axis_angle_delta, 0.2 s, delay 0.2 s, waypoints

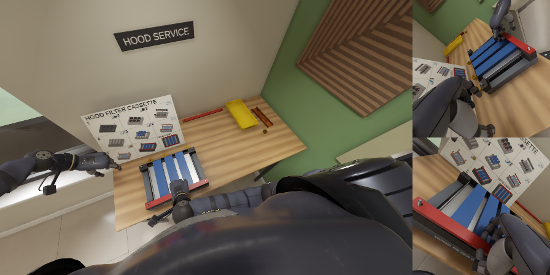R 272 65 60, 3 2 -100, 100 8 3, 9, tips 16 30 107, 18 62 108, 6 45 62, -10 43 56, -22 42 51. L 438 329 137, 0 0 -100, -7 100 0, 40, tips 15 -9 124, 15 -84 126, 6 -44 74, -10 -40 66, -21 -39 60. Base. Head -18 58. Camera 115 -21 748, 50 -16 -85, -31 -95 0

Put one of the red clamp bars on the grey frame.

right position: 0.0 0.1 -0.2; gripper: 0.0; thumb: -0.1 0.3 -0.2; index: 0.1 -0.6 -0.3; middle: 0.0 -0.1 0.1; ring: 0.0 0.0 0.0; little: 0.0 0.0 0.0
left position: 0.0 -0.1 0.0; rotation: 0.64 -0.77 -0.06 0.8; gripper: 3.9; thumb: 0.0 0.0 0.0; index: 0.0 0.0 0.0; middle: 0.0 0.0 0.0; ring: 0.0 0.0 0.0; little: 0.0 0.0 0.0
base: 0.0 0.0 0.0
head: -0.2 -0.1
